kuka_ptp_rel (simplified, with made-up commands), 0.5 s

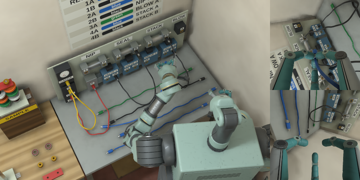R joints -12 3 -2 124 32 -58 20, 468 -160 143, 86 24 -44, 49 -21 85, 42, tips 0 -29 133, 25 15 133, -25 14 133. L joints 27 9 -36 116 21 -98 82, 590 74 253, 86 -6 -51, -51 -27 -82, 5, tips 0 11 133, 9 -5 133, -9 -6 133. Torso joints 509. Base. Camera -430 302 1761, 51 -4 -86, -8 -100 -1

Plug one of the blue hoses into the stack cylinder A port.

R: PTP_REL {A1 -0.41, A2 0.15, A3 0.17, A4 -0.12, A5 0.12, A6 0.91, A7 -0.19}
L: PTP_REL {A1 -0.79, A2 -2.61, A3 -6.71, A4 -16.68, A5 -34.92, A6 14.44, A7 18.76}
L: GRIP(0.0)
L: SET_middle({middle_x 1.0, middle_y -0.1, middle_z 0.1})
